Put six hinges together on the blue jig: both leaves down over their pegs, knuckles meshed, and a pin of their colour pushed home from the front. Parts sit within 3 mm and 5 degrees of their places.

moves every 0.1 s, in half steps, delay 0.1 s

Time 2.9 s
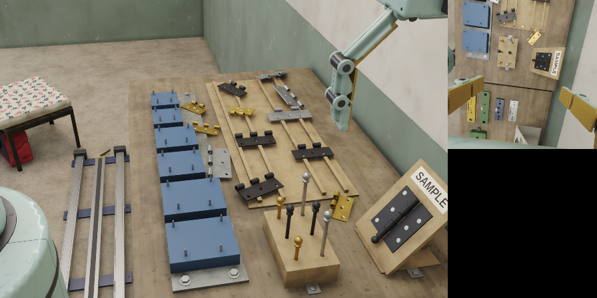C534 R564583390500600500598500518176e474424375

hold
R500504500
R500514500e500514500
R500528500e500528500
R500540500e500540500
R500548500e504544501
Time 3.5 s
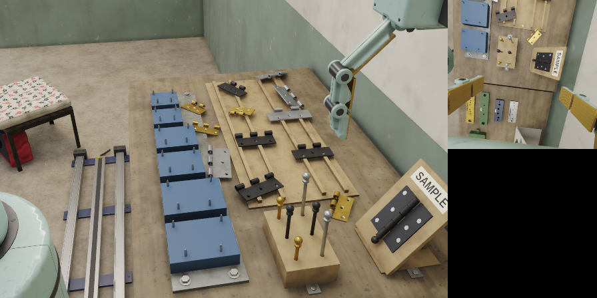C534 R564588390500600500598500518176e475427375

R500552500e506546502
R500548500e502544501
R500542500e498542499
R500538500e498540499
R500540500e500540500
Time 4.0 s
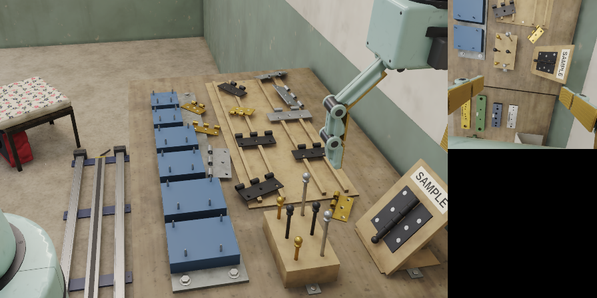C534 R564600390500600500598500518176e476438375

R500542500e500540500
R500540500e500542500
R500538500e498542499
R500542500e498542499
R500542500e500542500
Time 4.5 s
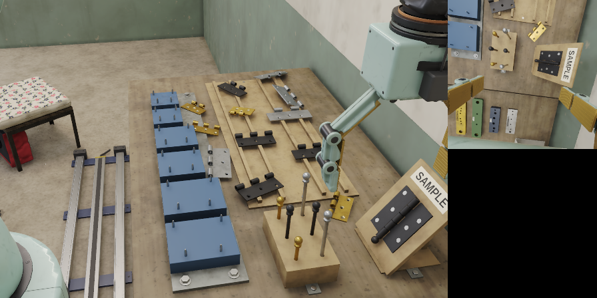C534 R564612390500600500598500518176e475451375

R500542500e500542500
R500534500e496540500
R500524500e492534499
R500510500
hold
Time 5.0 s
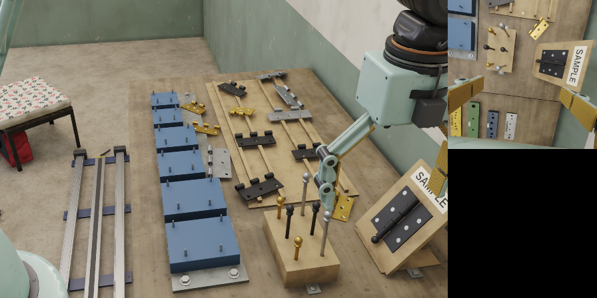C534 R564620390500600500598500518176e475460375

hold
hold
hold
R499504514500500500460
R498508532500500500460
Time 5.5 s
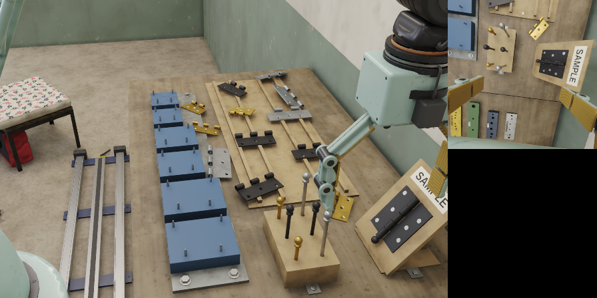C534 R564620391500600500598500518176e474460375

R495514561500500500460
R493518583500500500460
R491522608500500500460
R491524621500500500460
R489526625502500501460
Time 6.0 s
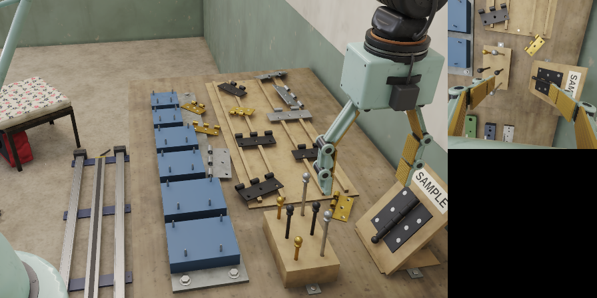C534 R562625415500600498598501518120e478463387

R490526623504500500460
R490526623504498500468
R489526625
R491526626504500500500
R491526626
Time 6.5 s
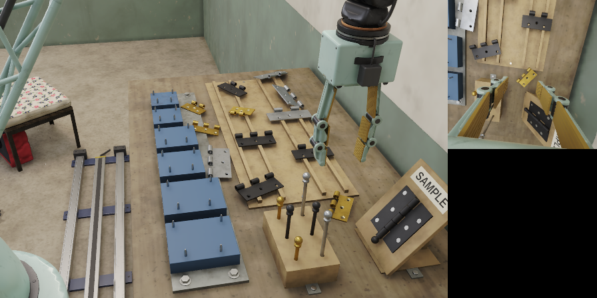C534 R560632447500600498598501518074e482470406

R491528626
R491528626
R490532623
R492538619
R493548605
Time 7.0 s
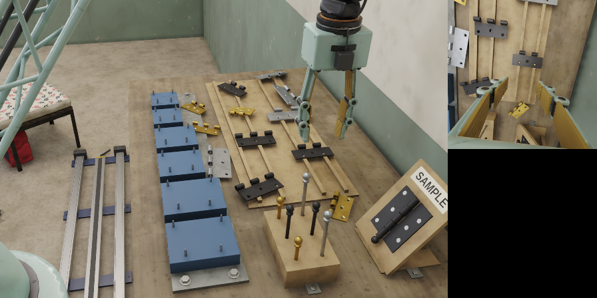C534 R558638477499600498598501518074e484478422

R494552586
R497544557
R500530532
R499514513
hold
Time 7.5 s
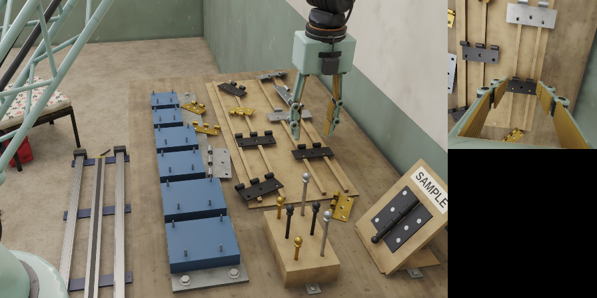C534 R556649494500600499598501518074e488488436

hold
R503500499
hold
hold
R500510500
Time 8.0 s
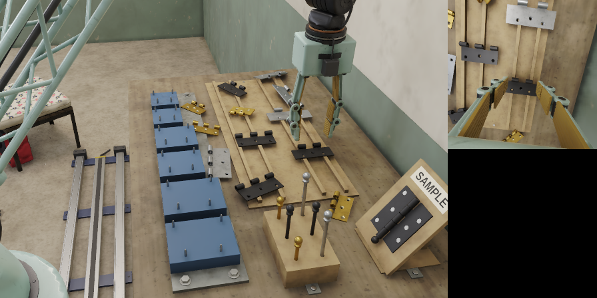C534 R557649494500600500598500518074e488488435

R498520499
R497530501
R497532501
R500528500
R500520500500500500476
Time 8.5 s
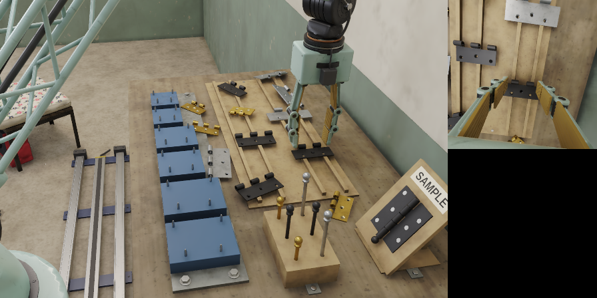C534 R556655494500600500598500518074e490490437

hold
R500502500
hold
hold
hold
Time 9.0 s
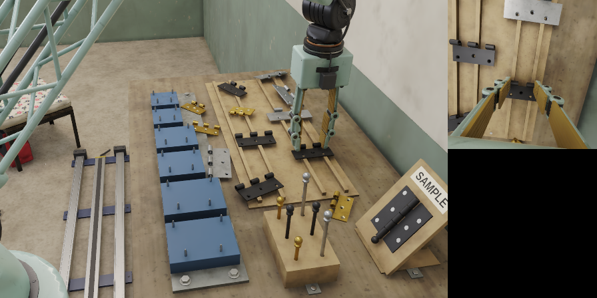C534 R556657494500600500598500518059e491492438

R500498500
R500488500
R496472499
R475454492
R448444486
R415452475
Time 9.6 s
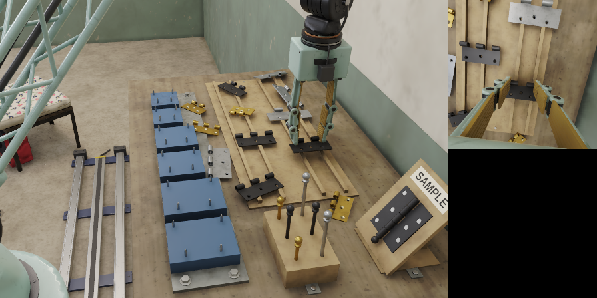C534 R551649492500600501598500518059e485485434

R394466469
R383486464
R380494466
R381500464
R381498464
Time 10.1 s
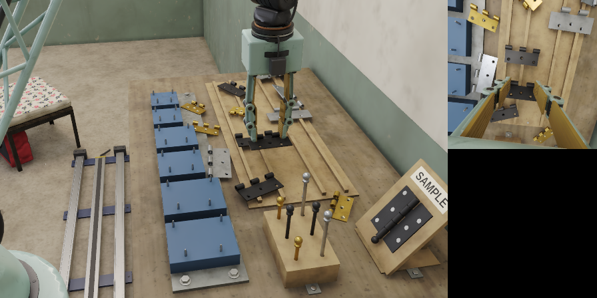C534 R524644485502600501598498518059e469473428

R381500464
R382500466
R382502466
R383502464
R392506468
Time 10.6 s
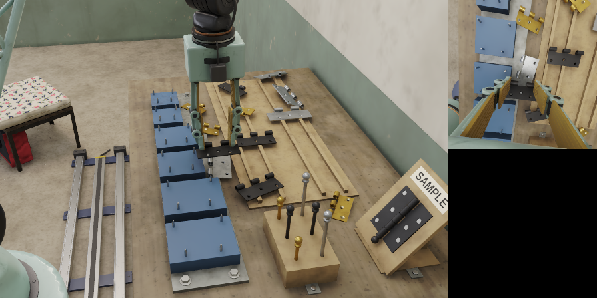C534 R490645474502600501598498518059e449461422

R408508472
R436508481
R459506488
R483504495
hold
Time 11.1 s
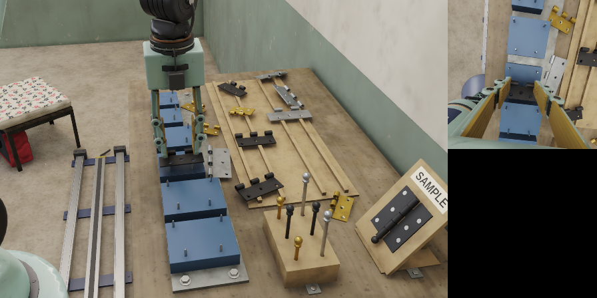C534 R474646470501600500598499518059e442459421

hold
hold
hold
R501506498
R501512498
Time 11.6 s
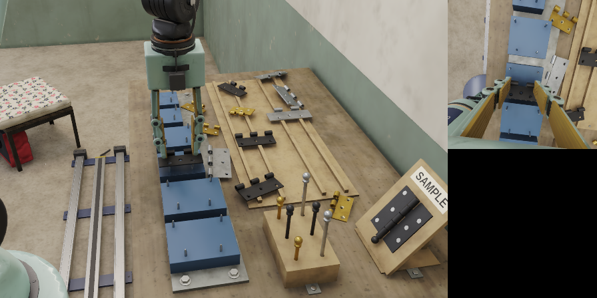C534 R474646470500600500598500518059e442459421

R501518498
R500518500
R500520500
R500518500
R500512500
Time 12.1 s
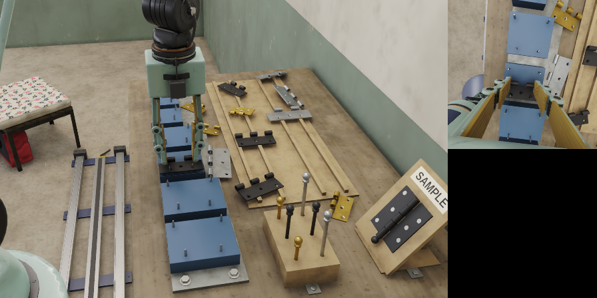C534 R475651470500600500598500518059e445461425

hold
hold
R500500500
hold
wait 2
R500500500500500500510
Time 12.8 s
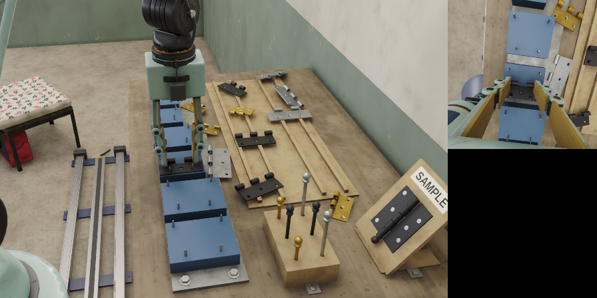C534 R475652470500600500598500518059e445462426

hold
hold
hold
R500496500
R500486500
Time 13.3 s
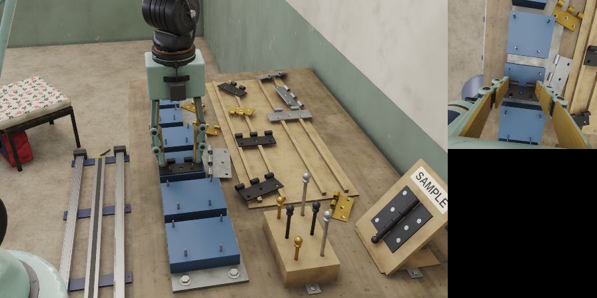C534 R475652470500600500598500518070e445462426

R504474512500502500500
R512470541500506500500
R521474573500514500488
R527484599500526500500
R533492612500534500500
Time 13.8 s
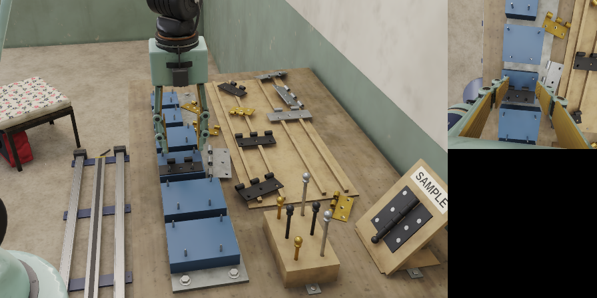C534 R478646480500600500599500510069e444462428

R535498617500538500500
R530502619503538499500
R520504622503538499500
R510506622505538498500
R499506622505538498500
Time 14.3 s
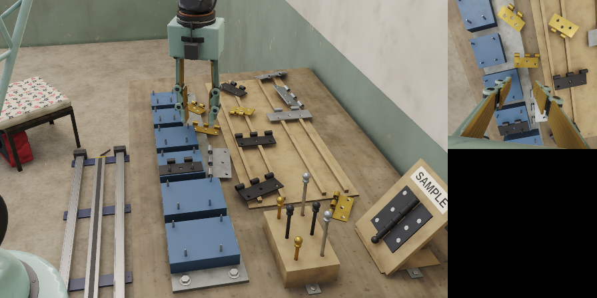C534 R485645508499600498598500479058e448471442

R489506620505540498500
R483512620504538500500
R480514615504536500500
R483518603505528498500
R488520584507520498500
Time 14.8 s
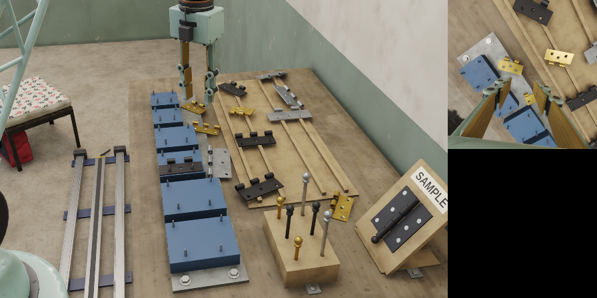C534 R482647539500600497585499447058e447484461

R495518556506510500500
R500512532
hold
R499502504504500500500
hold
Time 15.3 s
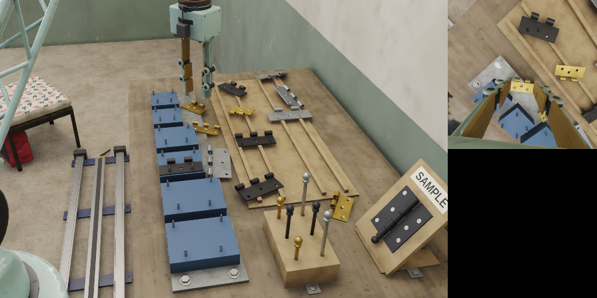C534 R481651553500600499579499439058e447491469

R500500500
hold
hold
R500510500
R500522500500502500500
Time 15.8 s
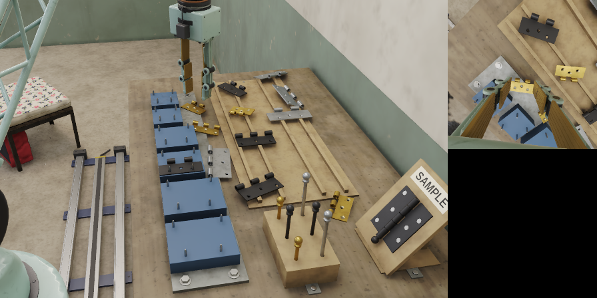C534 R481651553500600500579500439058e446490469

R500534500
R500534500
R500528500
R500520500500500500476
R500510500
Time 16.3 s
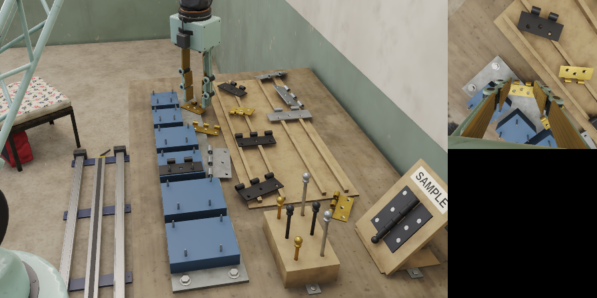C534 R481658553500600500579500438058e448494472

hold
hold
hold
hold
R500496500
R500486500
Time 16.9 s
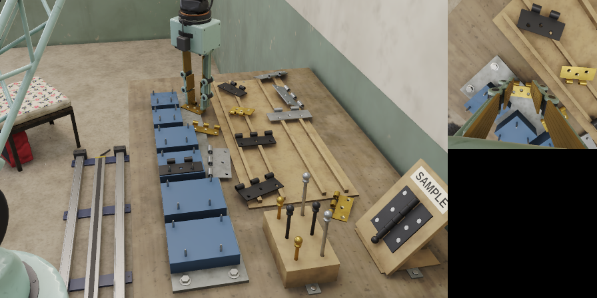C534 R481659553500600500579500438044e448494472

R500470500500496500500
R494442500500484500500
R486420499500466500500
R470404499498450499500
R453412499498440499500
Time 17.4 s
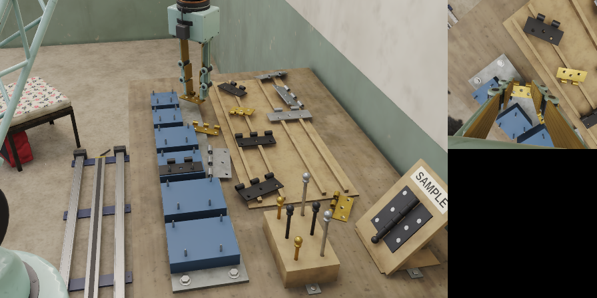C534 R480648553500600501586500449044e445489467

R427446499497436501500
R410486499497436501500
R414530500497440501500
R434552498499448502500
R463554501501468503500
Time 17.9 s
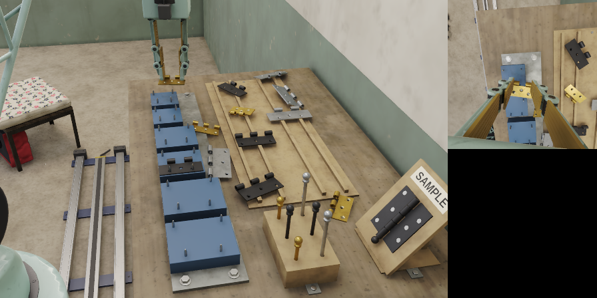C534 R461638552501600500600499503044e433481463

R481538499501486503500
R494518500
hold
R501500498499500502500
hold
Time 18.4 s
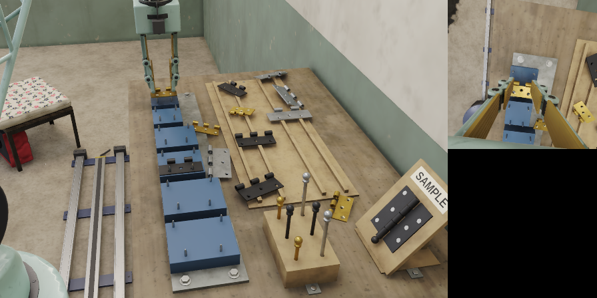C534 R456646552500600500598500518044e432484467

hold
hold
R500506500
R500512500
R500518500
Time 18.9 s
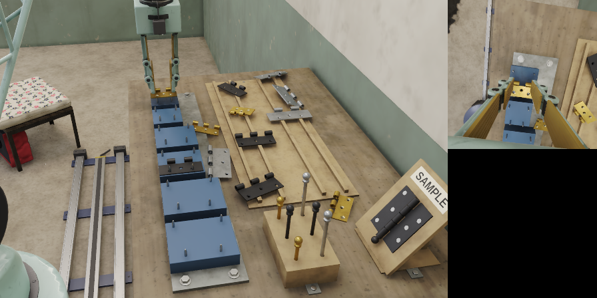C534 R456647552500600500598500518044e432484467

R501518498
R500520500
R500520500
hold
R500504500
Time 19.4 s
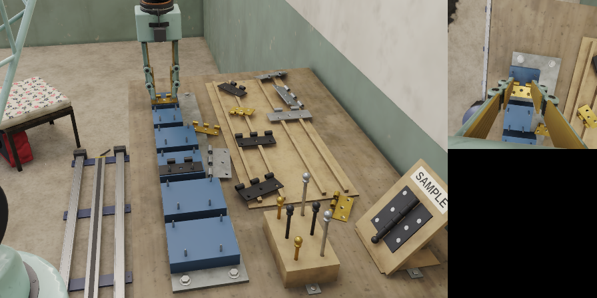C534 R456652552500600500598500518044e433487469

hold
hold
R500500500500500500510
hold
hold
hold
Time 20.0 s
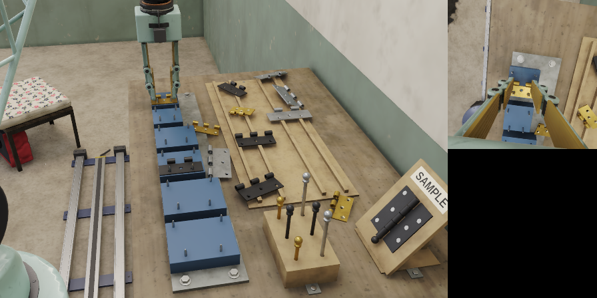C534 R456652552500600500598500518049e433487469

R500498500
R500488500
R506474502500502500500
R534468518500512500500
R566472535500526500520
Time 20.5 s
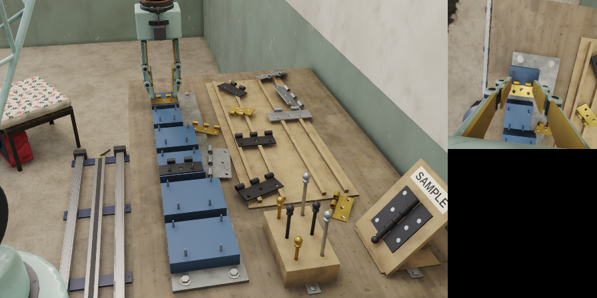C534 R456650552500600500598500518054e433486468

R592484549500544500500
R605492556500558500500
R614500560500564500500
R614504560501566498500
R613504562501566496500
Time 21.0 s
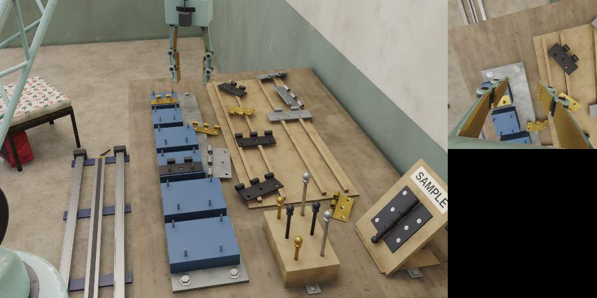C534 R482645566499600499596501471074e449498476

R614508560503564497500
R605512555503558497500
R589514546503546497500
R563514536504528495500
R539514522504512495500
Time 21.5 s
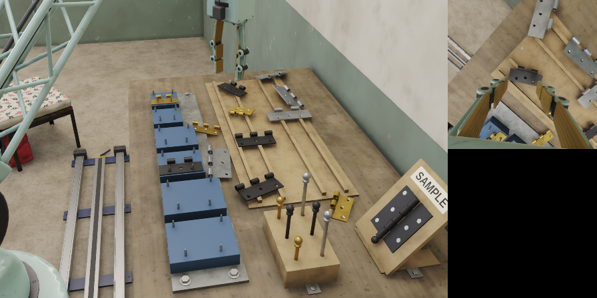C534 R508647580498600499570500429074e463516484

R517506511
hold
hold
hold
R500502500
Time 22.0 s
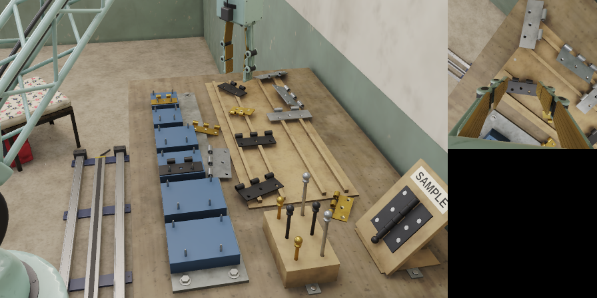C534 R512648582500600500568500427074e463517485

hold
R500502500
R500510500
R500520500
R500532500
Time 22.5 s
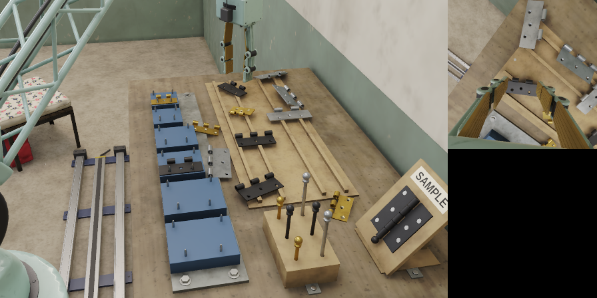C534 R512650582500600500568500427074e464518485

R500536500500502500500
R500530500
R500520500500500500475
R500508500
hold
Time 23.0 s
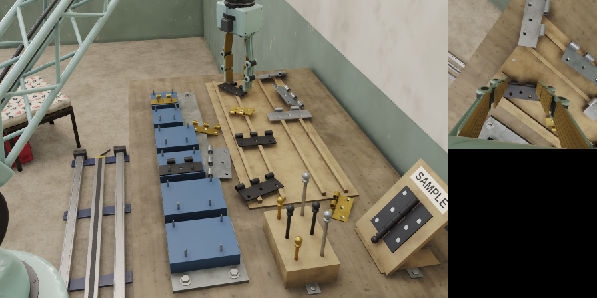C534 R512657582500600500568500426074e464520487

hold
R500496500
R500484500
R496470494
R484450470500492500500
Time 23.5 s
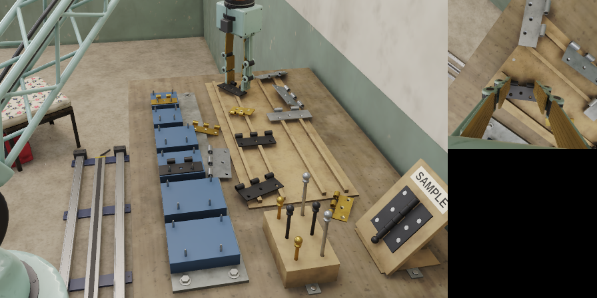C534 R512656582500600500568500426059e464520486

R469440443500484500500
R455448413500472500500
R446470392497460501500
R441488382495454502500
R439494381494454504500
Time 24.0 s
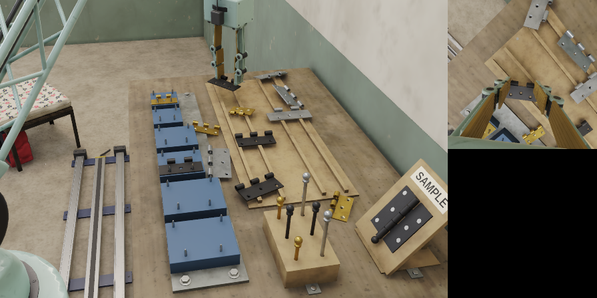C534 R503645565502600503581500441060e457499472

R439498383492456503500
R439500381493456502500
R439500381493454502500
R439500381495454502500
R439500383494456504500
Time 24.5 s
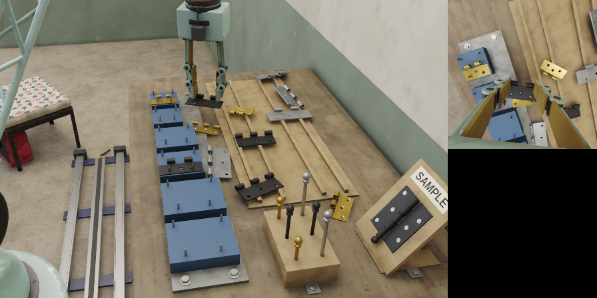C534 R487645534502600503598499480060e448479454

R441500384492456503500
R446504392493462502500
R451508405495472502500
R464510432495484502500
R478508459494492504500
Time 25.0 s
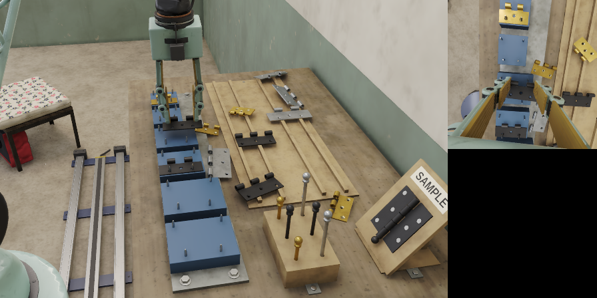C534 R472645505501600503599498515060e440467438

R490504483
hold
hold
R502500501
hold
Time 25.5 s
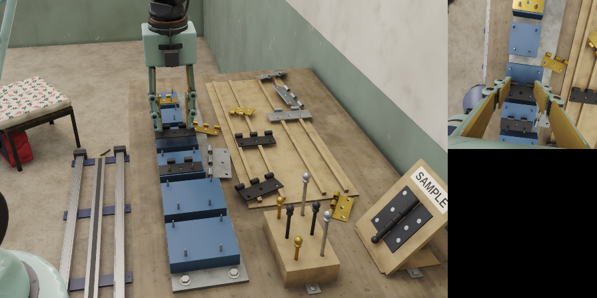C534 R469646499499600500598501518060e439466437

R500504500501500498500
R500510500
R500514500
R500516500
R500518500
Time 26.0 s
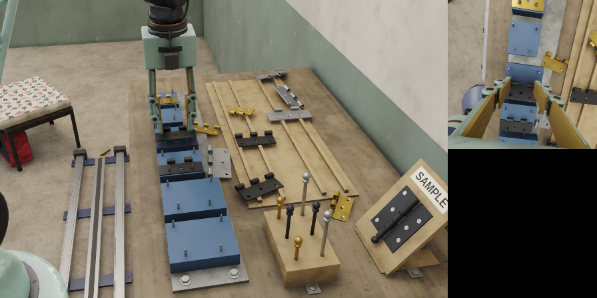C534 R469649499500600500598500518060e440467439

R500520500
R500516500
hold
hold
R500502500500500500510
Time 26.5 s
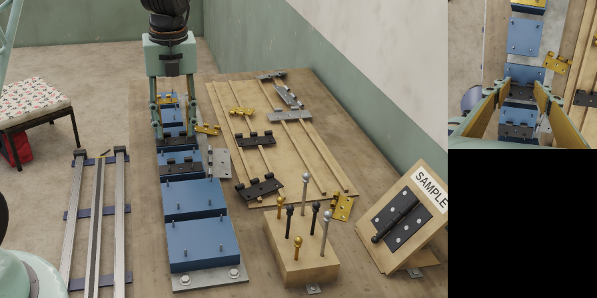C534 R469652499500600500598500518060e441469441

hold
hold
hold
R500496500
R500484500
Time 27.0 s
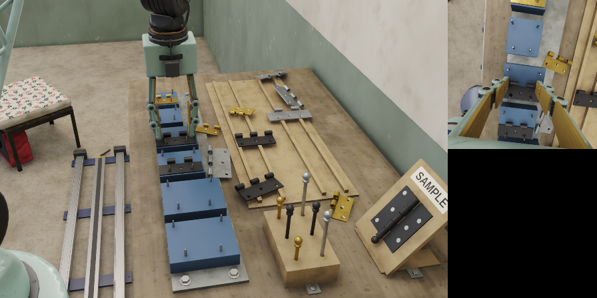C534 R469653499500600500598500518070e441469441

R506472500
R541468505
R582472511500500500540
R615480513500500500540
R626488513500500500540
